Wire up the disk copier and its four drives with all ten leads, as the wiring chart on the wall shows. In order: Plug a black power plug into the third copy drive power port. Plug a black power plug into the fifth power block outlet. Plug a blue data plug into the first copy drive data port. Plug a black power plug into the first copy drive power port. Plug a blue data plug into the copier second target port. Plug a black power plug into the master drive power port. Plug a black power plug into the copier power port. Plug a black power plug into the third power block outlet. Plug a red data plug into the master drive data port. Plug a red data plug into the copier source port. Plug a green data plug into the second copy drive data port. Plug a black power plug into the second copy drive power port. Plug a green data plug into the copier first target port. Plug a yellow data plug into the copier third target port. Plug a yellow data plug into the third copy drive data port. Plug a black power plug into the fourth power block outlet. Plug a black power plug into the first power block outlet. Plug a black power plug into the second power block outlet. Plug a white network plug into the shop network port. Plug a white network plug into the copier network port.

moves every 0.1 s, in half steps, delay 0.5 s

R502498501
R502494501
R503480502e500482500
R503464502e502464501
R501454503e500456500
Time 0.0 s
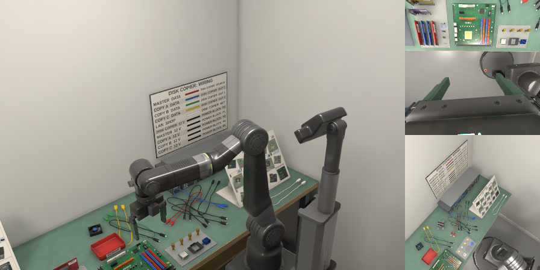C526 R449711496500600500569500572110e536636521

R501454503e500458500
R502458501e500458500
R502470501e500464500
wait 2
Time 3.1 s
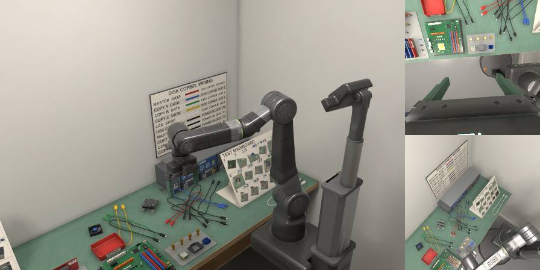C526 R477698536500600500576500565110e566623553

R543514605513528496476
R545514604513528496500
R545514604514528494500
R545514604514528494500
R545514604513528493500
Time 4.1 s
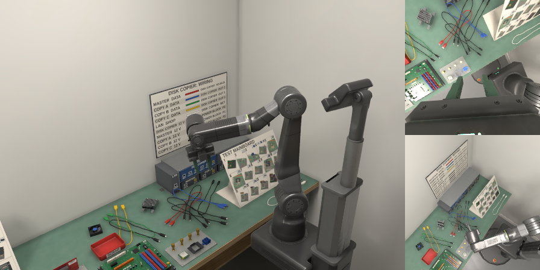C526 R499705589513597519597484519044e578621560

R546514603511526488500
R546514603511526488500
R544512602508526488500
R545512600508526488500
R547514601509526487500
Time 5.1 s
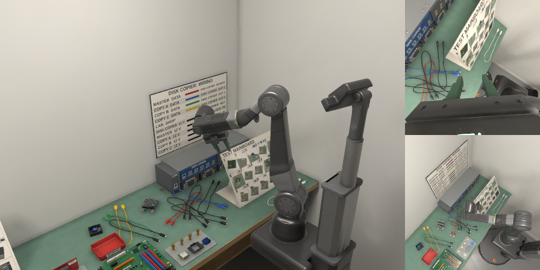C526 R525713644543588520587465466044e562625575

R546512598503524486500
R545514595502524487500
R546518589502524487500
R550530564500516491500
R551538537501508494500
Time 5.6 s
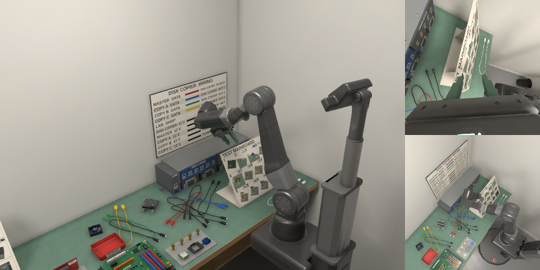C526 R538717671558581510571456446044e552633596

R536528514502504496500
R515514501
R504504497
R501502498
hold
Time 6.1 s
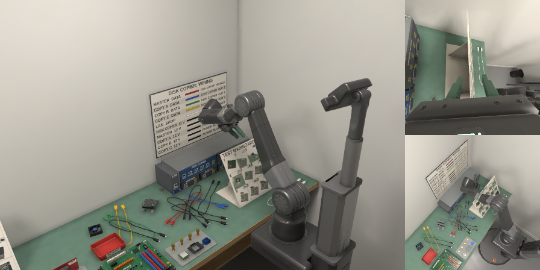C526 R549723690565576499557450435044e549644615

hold
hold
hold
R502498496
R503496495
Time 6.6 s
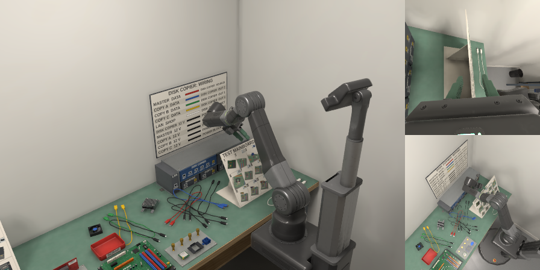C526 R553726691566575499556450434044e549644616

hold
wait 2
R514518498
R529536501
R535542502
R531538500
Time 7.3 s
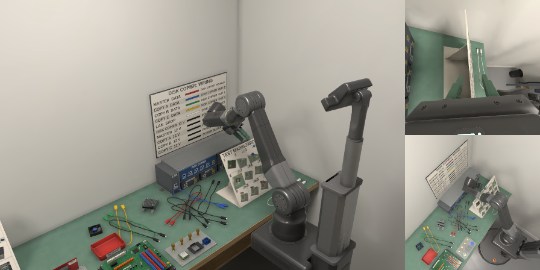C526 R553726691566575499556450434044e549644616

R520524497
R508510497
hold
hold
R501498498500500500460
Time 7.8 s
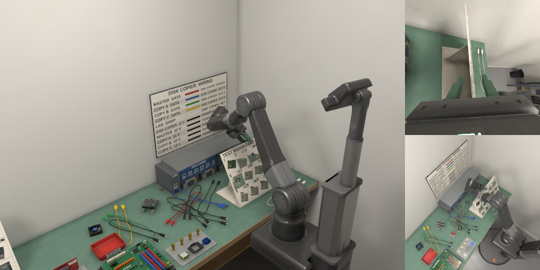C526 R560734691566575499555450434044e550645618

R501498498500500500460
R501500498500500500460
R499500497500500500468
hold
hold
hold
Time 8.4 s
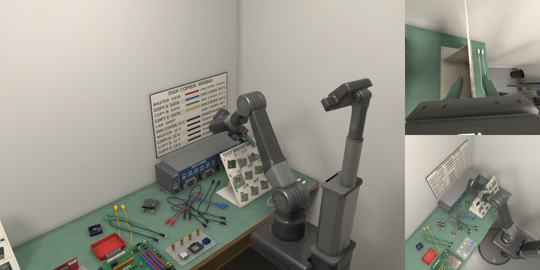C526 R561736691566575499555450434042e551645619

hold
R501498498500500500500
hold
hold
R508490488
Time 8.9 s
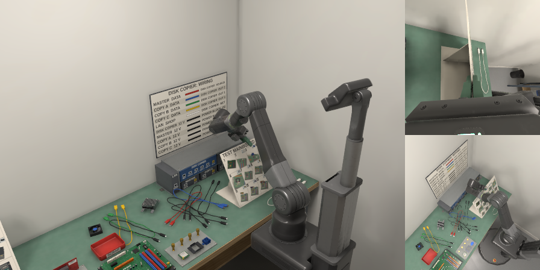C526 R560736692566575499556450434003e551646619

R517484480
R525486468
R528494463
R525502468
R517508480
R508506488
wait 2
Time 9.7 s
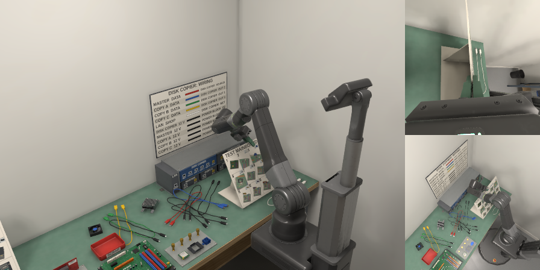C526 R566735685566575499556450434003e554641614

hold
R501498498500500500533
hold
hold
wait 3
R487486498
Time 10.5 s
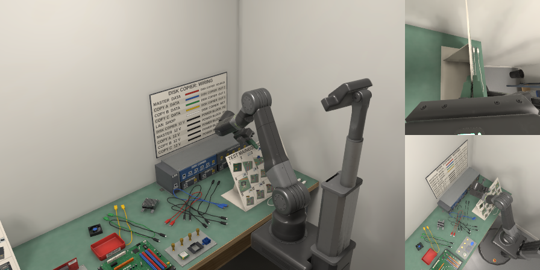C526 R567736683566575499556450434003e555640613

R465460498
R450442497
R448438496
R463454497
R483480498
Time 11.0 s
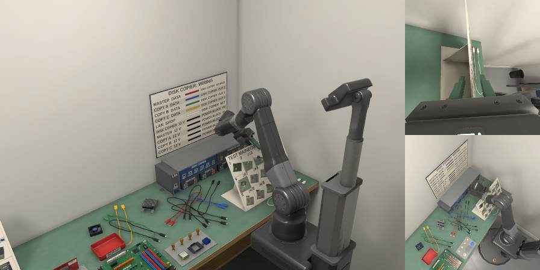C526 R566735683566575499556450434036e555640613

R498496499
hold
hold
hold
R465508507505488507485
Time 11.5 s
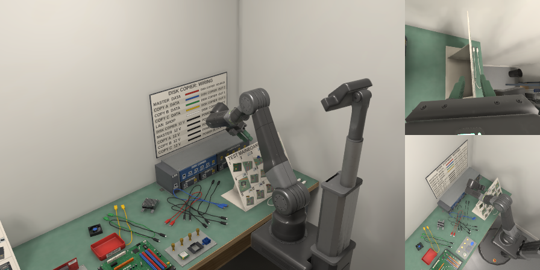C526 R556723683566575499556450434036e552639609

R428518517510476516500
R409526520512470524500
R405534519510464528500
R407544511509460527500
R413556503509458527500
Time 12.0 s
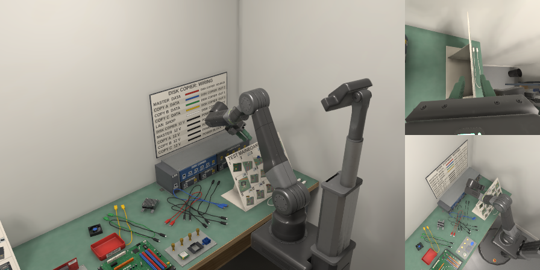C526 R553724684564577502559452435036e552639609

R423568492507456526500
R432576483503456524500
R438582477502456523500
R442588473500456522500
R448584469496456521500
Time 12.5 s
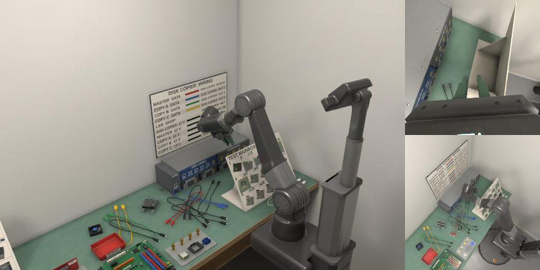C526 R528735689540587528586474457021e547639605

R456574473495460518500
R472548481498474513500
R488524489499488506500
R496508494
R500502496499498502500
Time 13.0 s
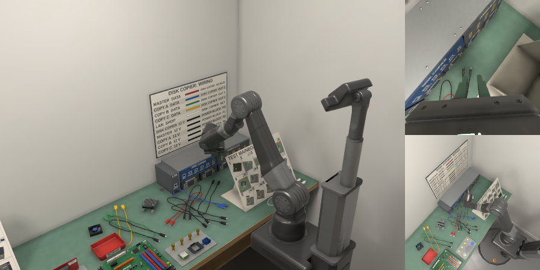C526 R511757683508592538600493496021e542641604

R501500498
hold
hold
hold
hold
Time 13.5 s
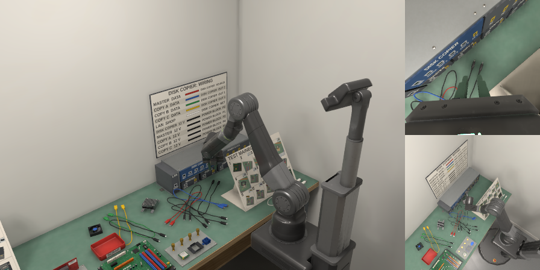C526 R506765680497593537600499509021e540643606

R500514509502514501500
R499532520504528500500
R498544526506538501500
R499548529506542501500
R501556530506536501500
R500558527504526500500
R501542516503514499500
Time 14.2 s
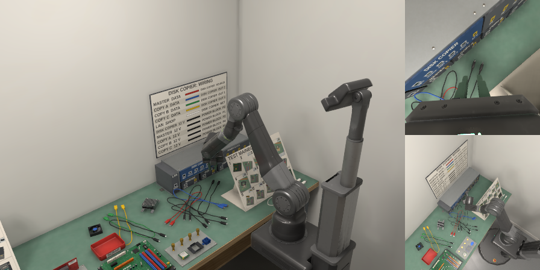C526 R506767682500593538600500501021e538646609

R502518505
R502504501
hold
hold
R501500498
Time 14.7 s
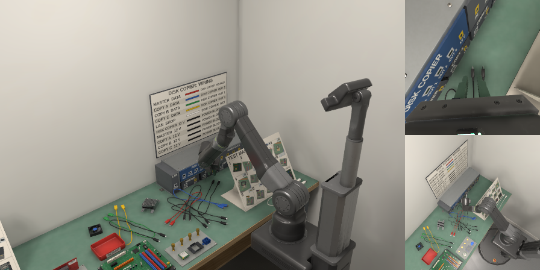C526 R505783690513591540595500470021e529658618

hold
hold
R504520505
R507542508
R505550507
R503540504
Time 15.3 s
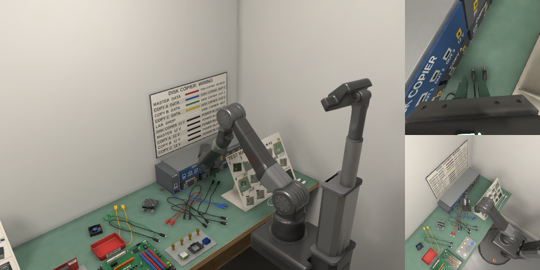C526 R505784690513591541595500470021e529659619

R502524501
R501510498
R501502498
hold
hold
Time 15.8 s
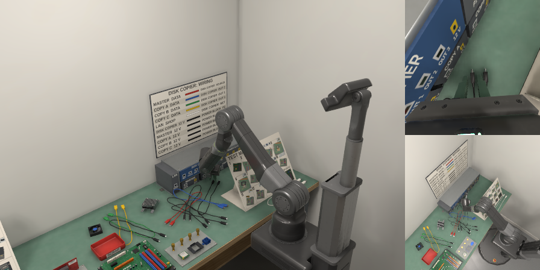C526 R506792692513591540595500470021e526665623

R501498498500502500479
hold
hold
hold
hold
hold
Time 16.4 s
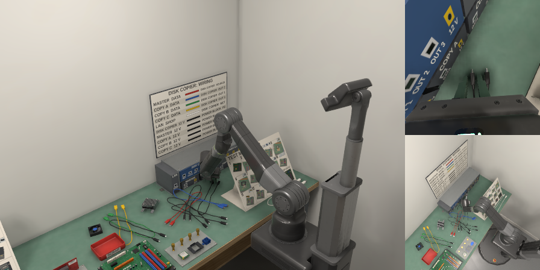C526 R506795692513591540595500469021e526666624

hold
hold
R513470505497496501500
R529442513495490502500
R553432523489484503500
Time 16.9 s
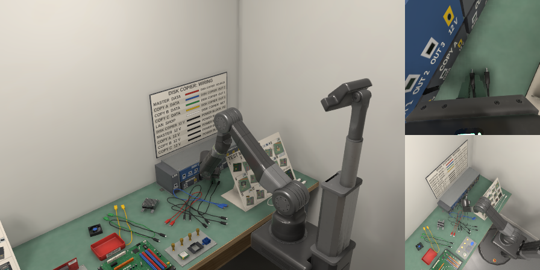C526 R506795692513591540595500469010e526666624

R570442534485480503500
R578460545488478501500
R582476551494478499500
R585488557498478499500
R586496560500480500500
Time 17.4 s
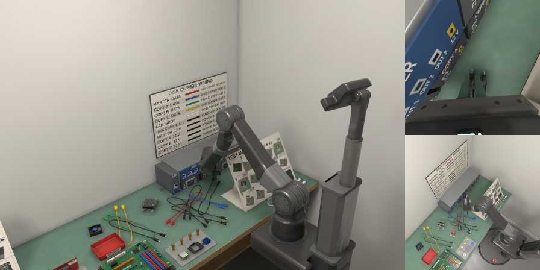C526 R511787694510592538597500474010e533659623

R583500561500478500500
R582500563501476498500
R579500565503472499500
R575504568504466500500
R571508572506458501500
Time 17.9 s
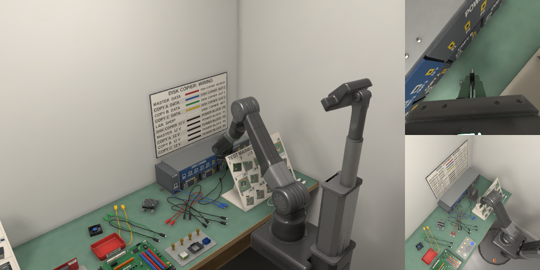C526 R533779708501595532600500495010e549655630

R564508576506452501500
R562510577506450501500
R557512577507450504500
R533522571509458505500
R506528562509468505500
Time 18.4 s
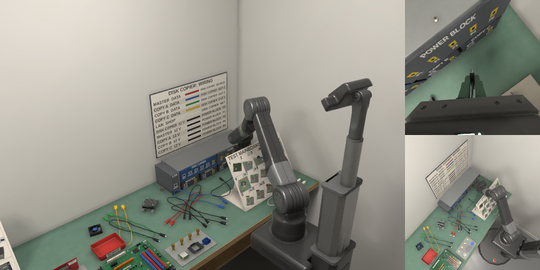C526 R555780726492594533598500522010e564661641

R494522538505482503500
R495512513
R497502501
R498500499
hold
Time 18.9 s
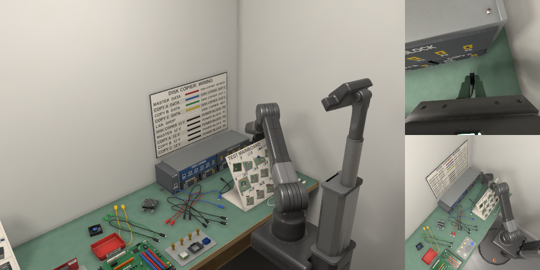C526 R568786748474591532578500562010e576677655

hold
hold
R493498501498498499500
R488496505499498497500
R489498508
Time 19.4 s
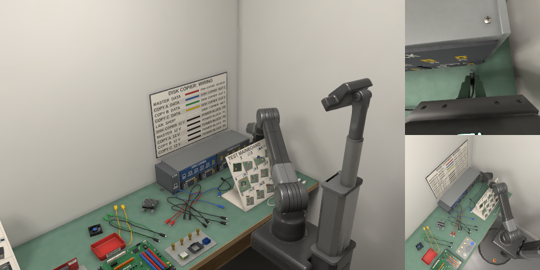C526 R567788751473591532577500564010e576680656

R491496509
R488498510
R485498512
R483498516
R483498516
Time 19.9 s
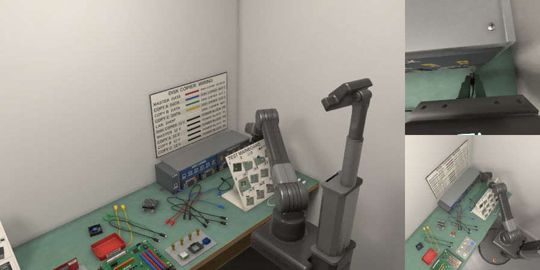C526 R565788753474591531576500565010e575682657

R485498517
R488498510
hold
R487498511
hold
